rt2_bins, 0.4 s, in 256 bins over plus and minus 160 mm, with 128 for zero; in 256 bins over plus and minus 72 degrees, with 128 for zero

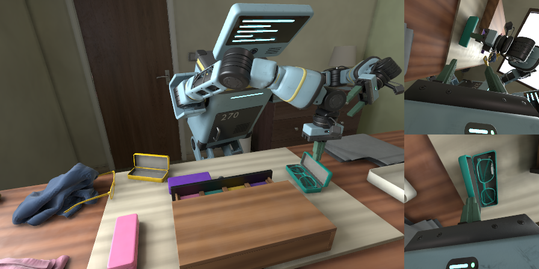R 501 71 903, 0 0 -100, -34 -94 0, 0. L 456 268 1046, 0 -82 -58, 0 -58 82, 66. Base. Camera 923 -543 1277, -85 36 -39, 41 91 -5

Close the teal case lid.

0 122 112 129 128 128 128 255 128 128 128 128 128 128 103 128 128 128
